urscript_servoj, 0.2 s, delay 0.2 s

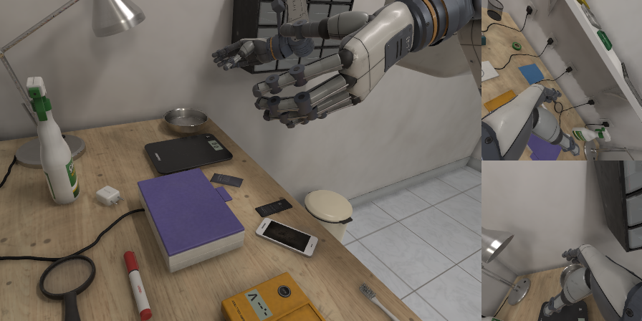R joints -30 85 -41 132 -29 -97 -148, 289 -420 1154, 88 -17 -44, -19 -98 -1, 96, tips 15 -12 123, 21 106 124, 4 106 125, -13 107 122, -28 104 102. L joints 6 14 -15 138 8 -76 112, 459 71 1285, 58 -77 -27, -65 -63 42, 96, tips 15 12 123, 21 -106 124, 4 -106 125, -13 -107 122, -28 -104 102. Torso joints 849. Camera 673 358 1365, -44 -73 -52, -87 48 7
servoj([-0.5192, 1.4847, -0.7128, 2.3024, -0.5072, -1.6894, -2.5815]) # right
rq_move(0) # right
set_thumb([0.015, -0.012, 0.123]) # right
set_index([0.021, 0.106, 0.124]) # right
set_middle([0.004, 0.106, 0.125]) # right
set_ring([-0.013, 0.107, 0.122]) # right
set_little([-0.028, 0.104, 0.102]) # right
servoj([0.0980, 0.2424, -0.2604, 2.4036, 0.1457, -1.3328, 1.9525]) # left
rq_move(0) # left
set_thumb([0.015, 0.012, 0.123]) # left
set_index([0.021, -0.106, 0.124]) # left
set_middle([0.004, -0.106, 0.125]) # left
set_ring([-0.013, -0.107, 0.122]) # left
set_little([-0.028, -0.104, 0.102]) # left
set_torso([0.849])

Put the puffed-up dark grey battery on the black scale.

rq_move(31) # right
set_index([0.017, 0.106, 0.124]) # right
set_middle([0.004, 0.062, 0.110]) # right
set_ring([-0.013, 0.065, 0.116]) # right
set_little([-0.026, 0.080, 0.109]) # right
